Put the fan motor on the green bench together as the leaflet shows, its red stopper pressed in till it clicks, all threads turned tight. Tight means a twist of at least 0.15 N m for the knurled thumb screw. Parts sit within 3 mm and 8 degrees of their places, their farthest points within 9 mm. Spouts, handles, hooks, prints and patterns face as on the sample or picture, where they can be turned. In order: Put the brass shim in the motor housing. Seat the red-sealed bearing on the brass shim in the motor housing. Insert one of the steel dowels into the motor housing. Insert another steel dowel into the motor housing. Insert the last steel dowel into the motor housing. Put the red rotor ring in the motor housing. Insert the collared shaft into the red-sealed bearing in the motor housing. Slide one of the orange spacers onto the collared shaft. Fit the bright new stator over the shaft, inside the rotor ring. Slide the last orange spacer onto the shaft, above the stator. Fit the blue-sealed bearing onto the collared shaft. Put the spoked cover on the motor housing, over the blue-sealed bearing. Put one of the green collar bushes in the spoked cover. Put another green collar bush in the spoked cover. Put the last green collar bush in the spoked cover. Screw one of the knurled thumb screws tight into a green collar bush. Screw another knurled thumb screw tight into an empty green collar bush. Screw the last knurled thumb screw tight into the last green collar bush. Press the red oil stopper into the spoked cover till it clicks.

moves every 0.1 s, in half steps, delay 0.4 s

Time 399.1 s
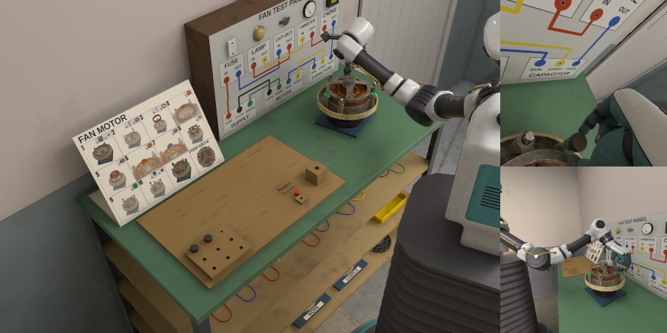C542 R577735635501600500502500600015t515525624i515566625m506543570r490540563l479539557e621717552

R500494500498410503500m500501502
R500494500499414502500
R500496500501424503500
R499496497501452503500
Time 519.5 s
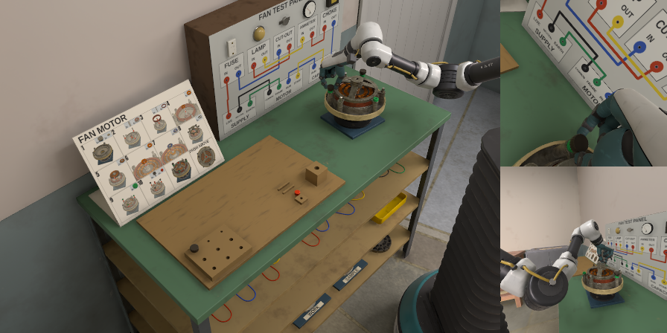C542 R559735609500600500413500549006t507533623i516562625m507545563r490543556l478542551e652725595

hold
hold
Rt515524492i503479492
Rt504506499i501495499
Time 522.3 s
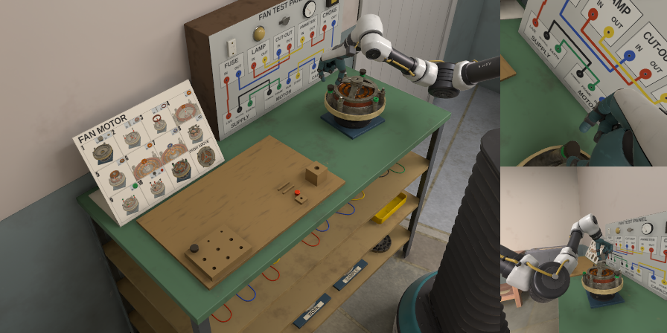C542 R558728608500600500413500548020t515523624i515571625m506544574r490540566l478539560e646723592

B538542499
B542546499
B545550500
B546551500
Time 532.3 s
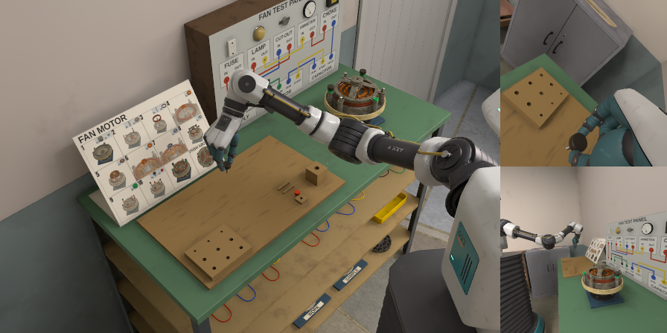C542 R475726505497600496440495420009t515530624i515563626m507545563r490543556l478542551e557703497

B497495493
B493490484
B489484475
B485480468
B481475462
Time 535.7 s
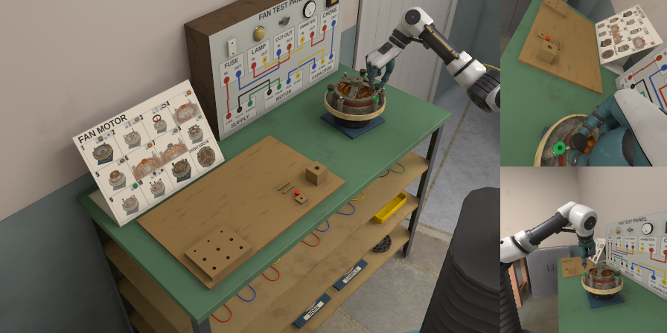C542 R594727596495600498408495461009t515530624i515563626m507545563r490543556l478542551e661703548

R500508496
R500510496501500498500
R500508496502500497500
R500508496502500497500
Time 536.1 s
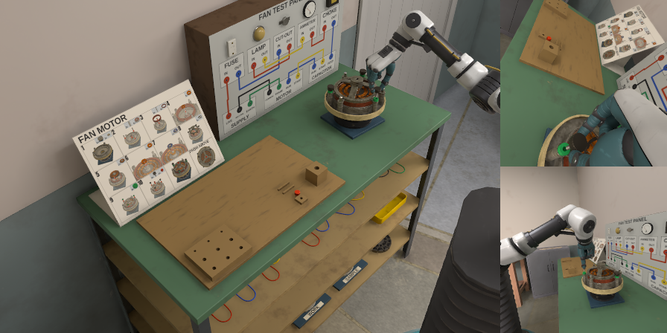C542 R594729595494600497408494461009t515530624i515563626m507545563r490543556l478542551e663704547

R500508496502500497500
R500508496503500495500
R500508496503500495500
R500508496503500495500
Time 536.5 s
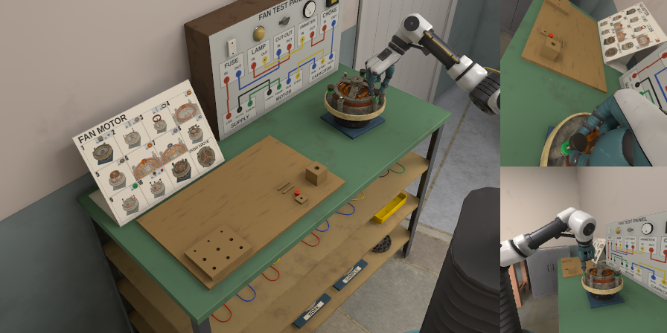C542 R594731595496600498408495461009t515530624i515563626m507545563r490543556l478542551e663705547

hold
hold
R502496497500500500500
hold
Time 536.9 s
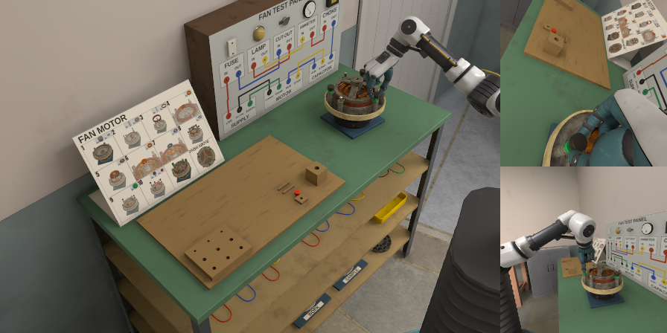C542 R594734595499600500408499461009t515531624i515563626m507545563r490543556l478542551e662707546

hold
hold
R502496497
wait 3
Rt502513496
Rt501506499i501493498
Rt500499500i500501500
Rt500498500i500502500
Rt500496500i500504500
hold
hold
Ri500501500m500499504r500498504l501498502
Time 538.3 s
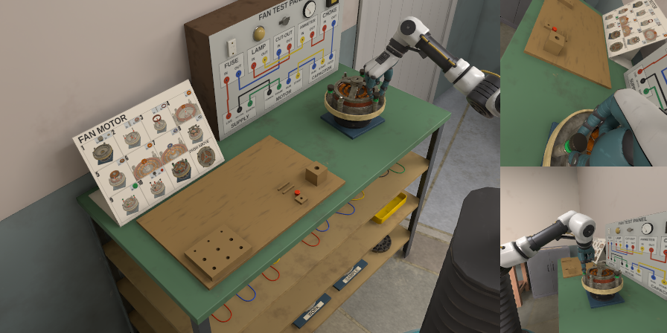C542 R594734595499600500408499461010t515529624i515564626m507545563r490543556l478542551e661707546

Rm500499506l501498503
R504494498m500500506r500498507l500498505
R512494500m500498504l500499504
R515494507m500499504
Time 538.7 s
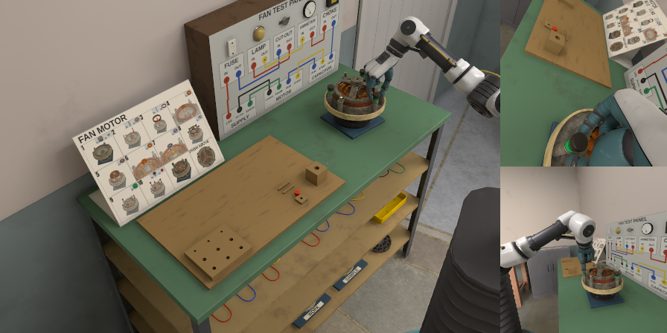C542 R594734595500600500408500461016t514526624i515568626m507545563r490543556l478542551e661707546

R509494512m500499503r500500502l501500502
R506494518501500498500i500497499r500500502
R508496517i500495499m500501502r500500502l500500502
R497496512i500494499
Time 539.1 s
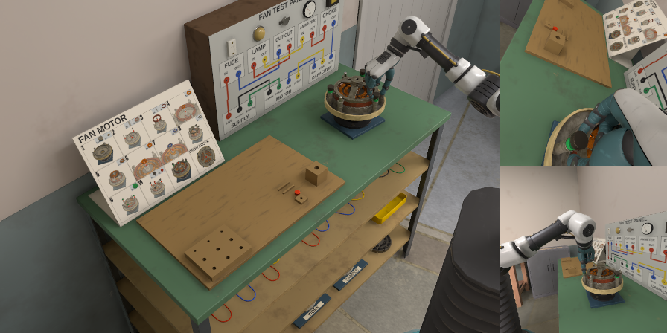C542 R595734595500600500408500461016t514526624i515570626m507543570r490541563l478539557e662707546

R477496503i501493499l500500501
R462498489
R462498474i501500500
R479496473i500502500
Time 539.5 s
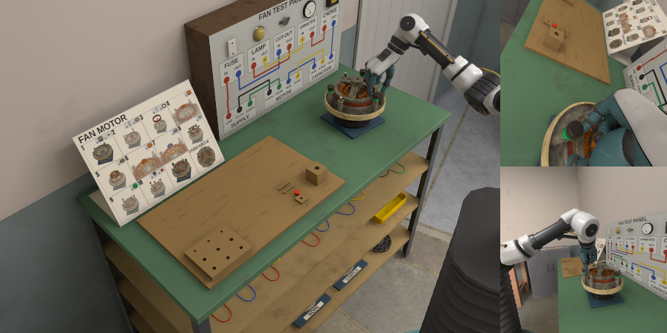C542 R596734599500600500408500461017t514525624i514572626m507543573r490541565l479539559e659705547

R501496479
R517496484t501501500i499501500
R518496483t503501500
R514496478t505501500
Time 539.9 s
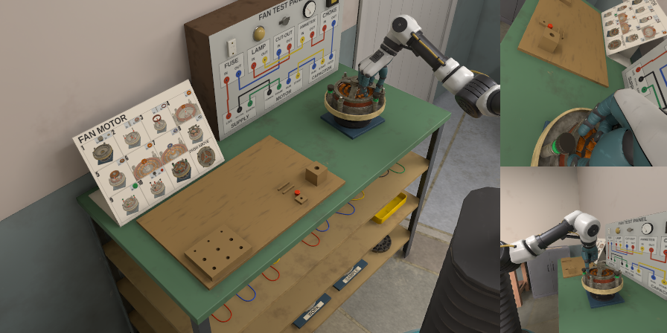C542 R589734597500600500408500460015t514525624i516566625m507544574r490541565l478539559e653706545

R507496474t506502500
R498496473
R491496473t505505499
R503498480t503507499
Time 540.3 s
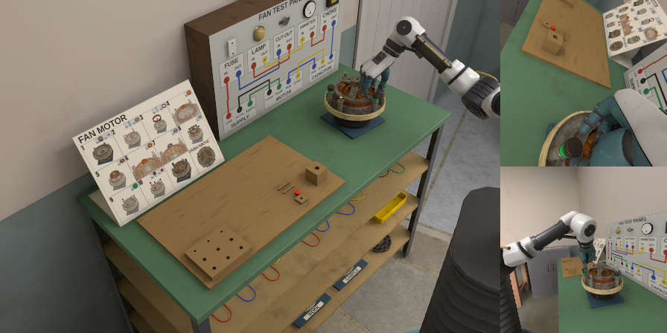C542 R592734594500600501408501460017t511523625i515568625m507544574r490541565l478539559e658707545

R525498490t501508498
R539496505t500506499
R541494518t498500500
R522494521t497498501r500500501
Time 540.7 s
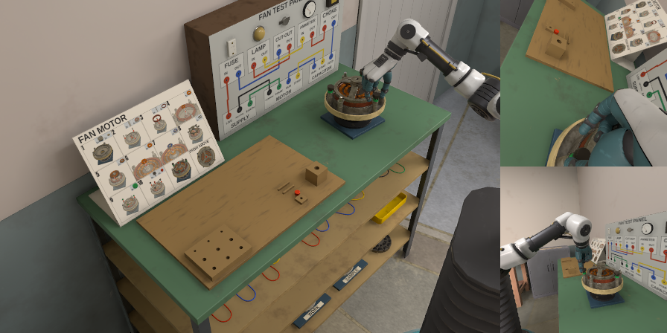C542 R592734590500600501408501460019t517522625i515568625m507544574r490541565l478539559e662709545

R501496514
R485496512t499498500
R483498516
R488498519i499497500
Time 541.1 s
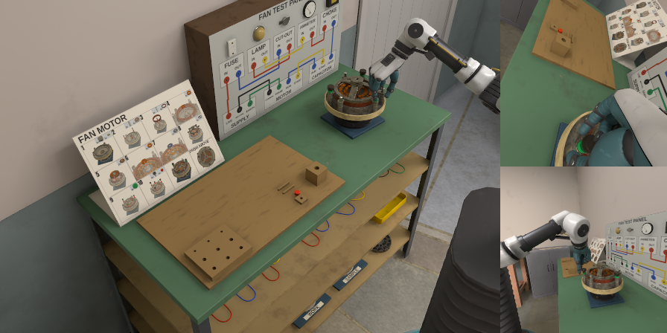C542 R598734592500600500408500461013t517528624i515568625m507544574r490541565l478539559e669706546

R497496520i500495499
R505496519
R509496515i500494499
R498496511i500493499
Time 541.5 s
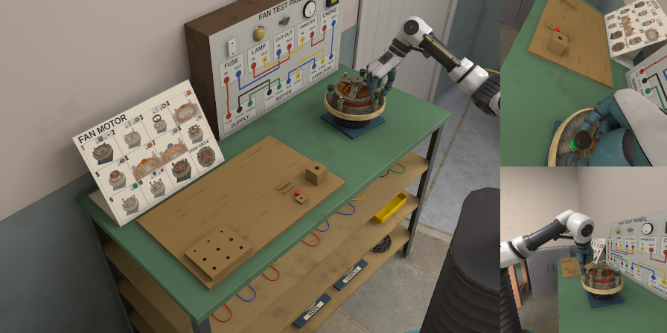C542 R596734595500600500408500460017t515526624i515571626m507544574r490541566l478539559e664706546

R477496503
R462498489i501494499
R462498474i500501500
R479496473i500503501
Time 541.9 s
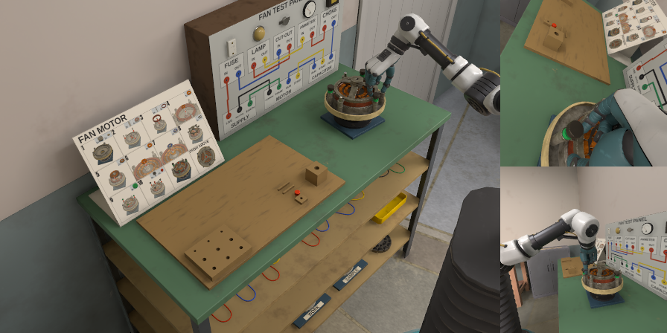C542 R596734599500600500408500461017t515526624i514571626m507544574r490541566l478539559e659705547

R503496480
R517496484
R518496483
R512496477t504502501
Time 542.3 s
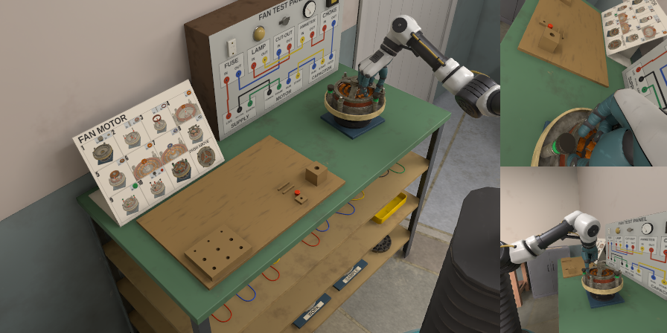C542 R590734597500600500408500461014t515525624i515565625m507544574r490541566l478539559e653706545

R505496473
R500496474t505505500
R492498474t505507499
R503498480t504508499
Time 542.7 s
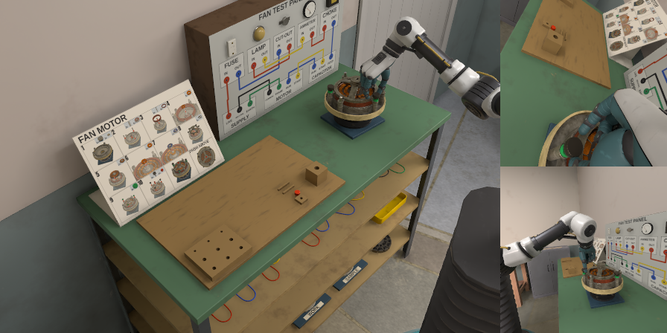C542 R592734594500600501408501460018t512523624i515568626m507544574r490541566l478539559e658707545

R522498490t502509499
R539496505t500506499
R541494518t498499500
R522494521t497497500
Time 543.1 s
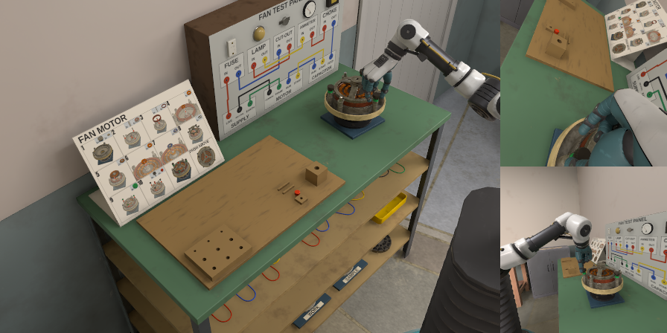C542 R592734590500600501408501460019t517522625i515568626m507544574r490541566l478539559e662709545

R501496514
R487496510t499498500
R483498516
R488498519i499498499
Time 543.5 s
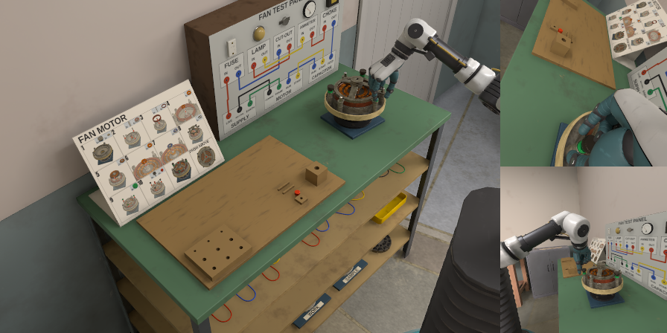C542 R598734592500600500408500461013t517528624i515568626m507544574r490541566l479539559e670706546

R496498521i499496499
R505496519
R511496516i500494499
R511496509
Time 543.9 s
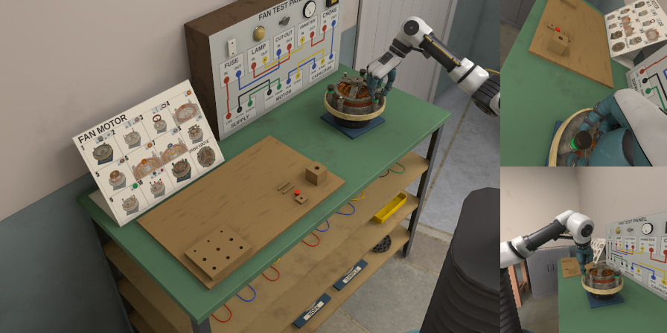C542 R596734594500600500408500460017t515526624i516571626m507544574r490541566l479539559e664706546

Ri501493498
R504496498i501493498
Ri501493498
Ri501493499
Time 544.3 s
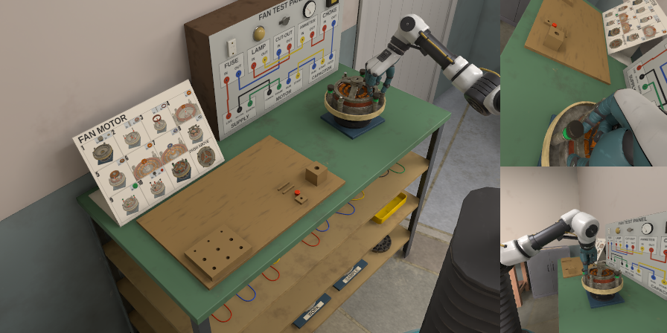C542 R596734599500600500408500461017t515526624i514571626m507544574r490541566l479539559e660705547

hold
R499494494
R480496495i501497500
R463498491
